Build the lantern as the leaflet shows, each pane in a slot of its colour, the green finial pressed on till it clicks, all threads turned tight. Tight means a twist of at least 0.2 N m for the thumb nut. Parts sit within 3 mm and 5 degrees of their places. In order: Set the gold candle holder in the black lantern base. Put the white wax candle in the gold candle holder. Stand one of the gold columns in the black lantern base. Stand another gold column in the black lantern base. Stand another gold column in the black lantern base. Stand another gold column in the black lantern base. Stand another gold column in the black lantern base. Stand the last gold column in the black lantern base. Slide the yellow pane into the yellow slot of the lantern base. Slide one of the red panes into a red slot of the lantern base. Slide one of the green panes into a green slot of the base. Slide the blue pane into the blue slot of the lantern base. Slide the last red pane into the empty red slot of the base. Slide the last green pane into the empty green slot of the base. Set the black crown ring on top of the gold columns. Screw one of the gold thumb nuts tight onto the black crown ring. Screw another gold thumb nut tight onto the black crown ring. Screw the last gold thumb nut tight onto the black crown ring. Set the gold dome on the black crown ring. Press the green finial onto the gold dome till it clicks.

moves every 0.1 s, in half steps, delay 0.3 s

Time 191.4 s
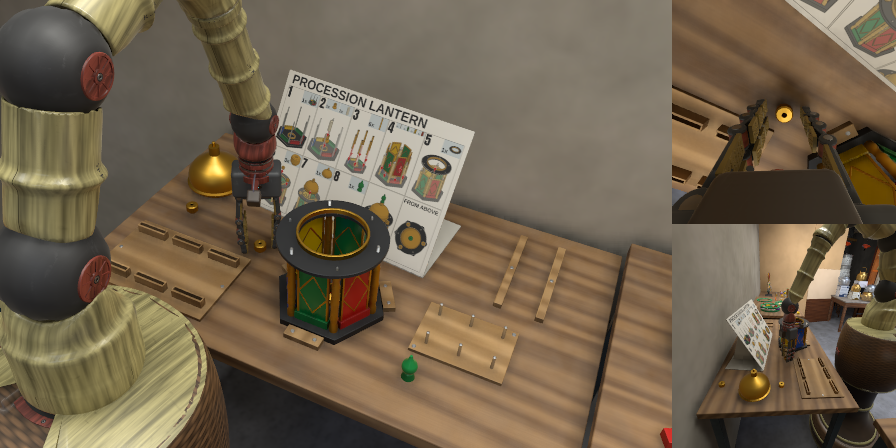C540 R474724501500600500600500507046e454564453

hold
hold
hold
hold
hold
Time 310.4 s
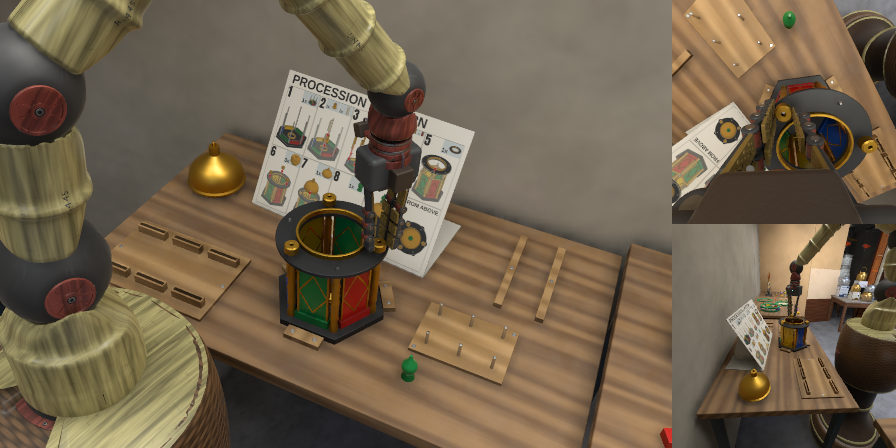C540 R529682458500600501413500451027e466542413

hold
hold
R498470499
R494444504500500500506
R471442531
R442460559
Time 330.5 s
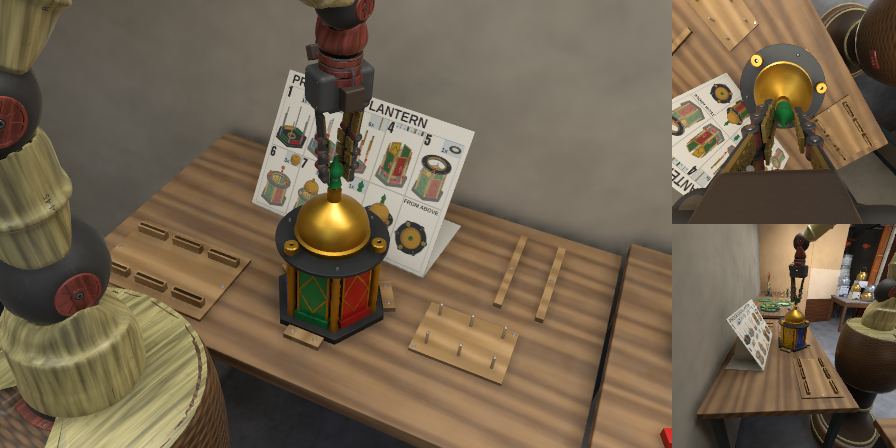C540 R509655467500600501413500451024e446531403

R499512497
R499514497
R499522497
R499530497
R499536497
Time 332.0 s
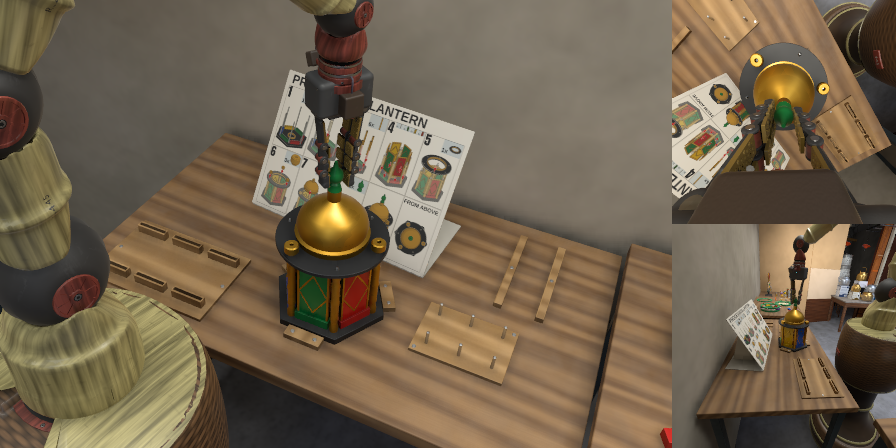C540 R509657468500600501413501451024e447532405

R497492497
hold
hold
R499502497
R499504497500500500525
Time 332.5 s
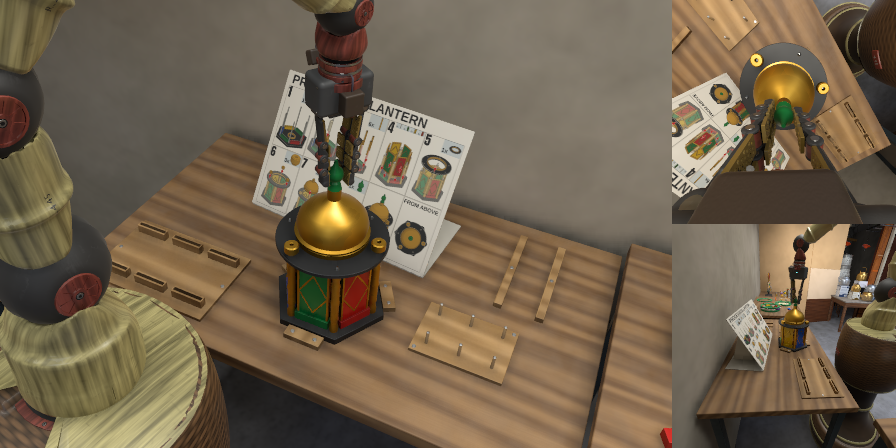C540 R509656468500600501413501451024e446532404

R499502497
hold
hold
hold
hold
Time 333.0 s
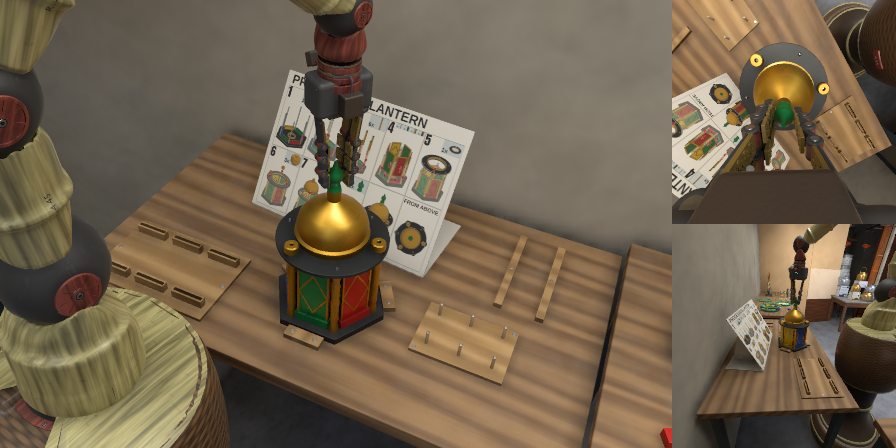C540 R509657468501600501413501451024e446532404

hold
R499498497
hold
hold
R499494497
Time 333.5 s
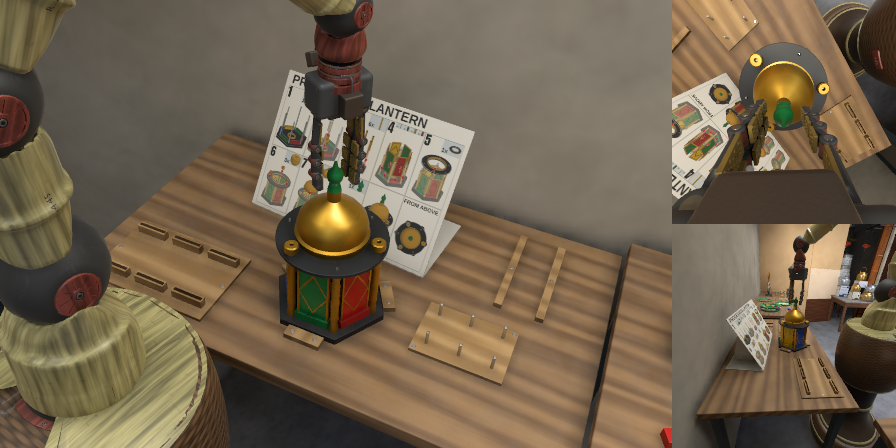C540 R509657468500600501413501451050e447532404

R501480498
R501460498
R499434497
R497418497
R487414485
R475420473
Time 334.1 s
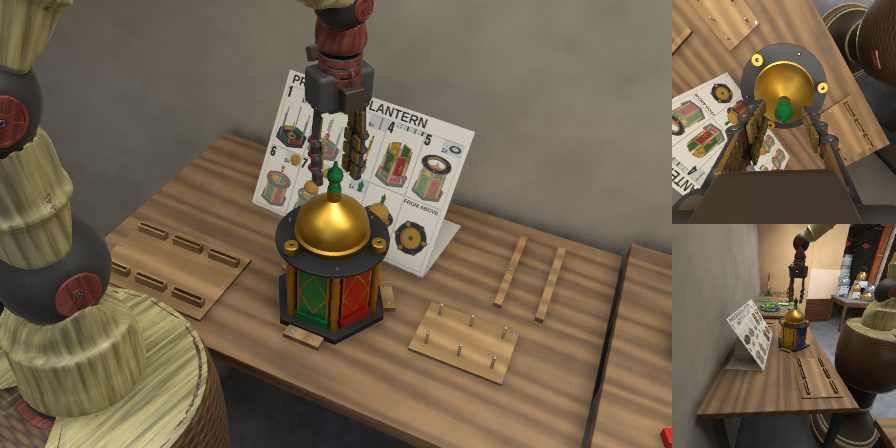C540 R509653468500600501413501451049e445531403

R457438454
R445460442
R449476444
R460484457
R480492477
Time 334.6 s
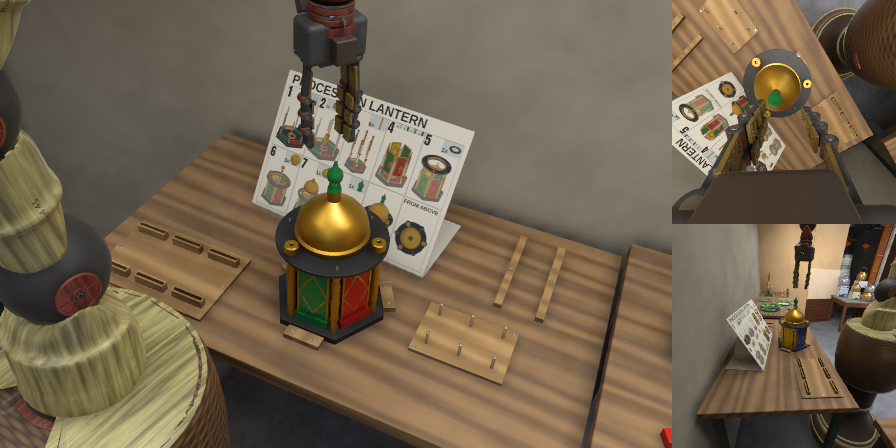C540 R504633462501600501413501451049e434527392

hold
hold
hold
hold
hold
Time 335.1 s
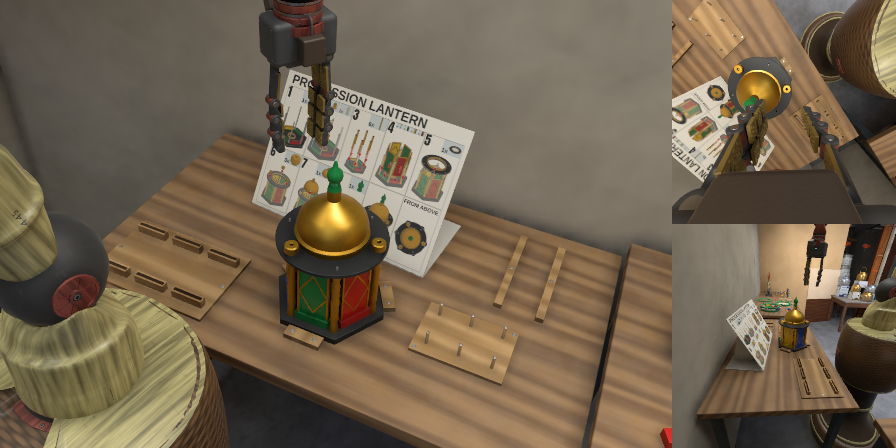C540 R495630454501600501413501451049e425526383

R498496495
R498496495
hold
R500498496
hold
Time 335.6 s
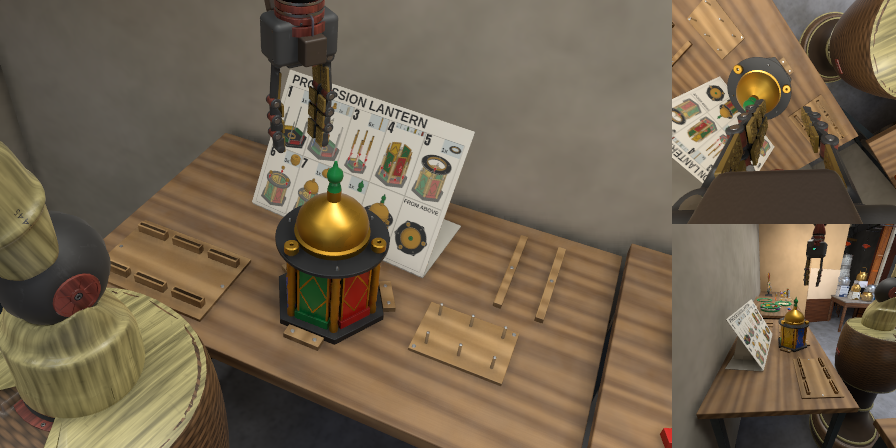C540 R495630453500600501413501451049e425526383

hold
hold
hold
hold
hold
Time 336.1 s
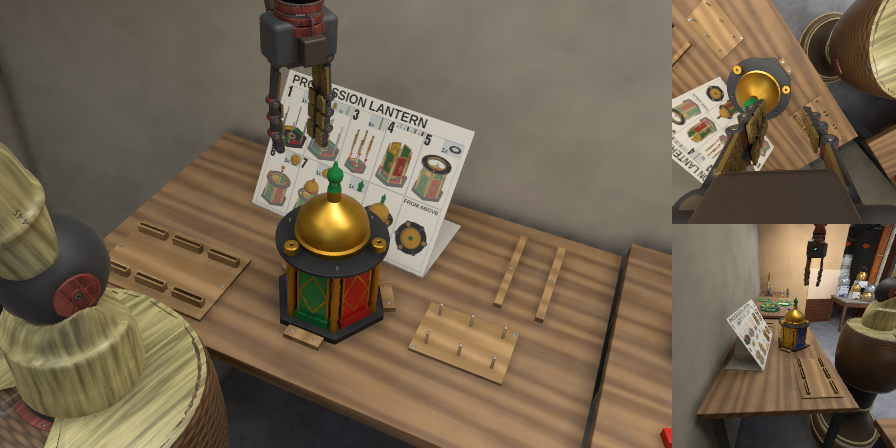C540 R495630453500600501413501451049e425526382

hold
hold
hold
hold
hold
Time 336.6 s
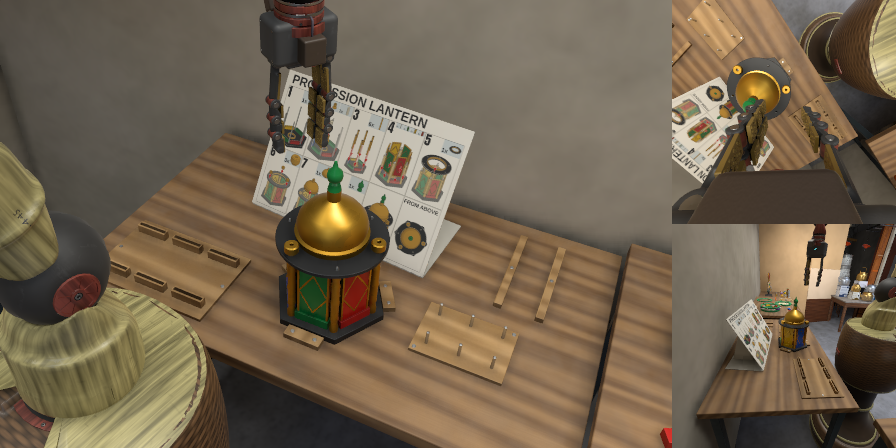C540 R495630453500600501413501451049e425526382

done
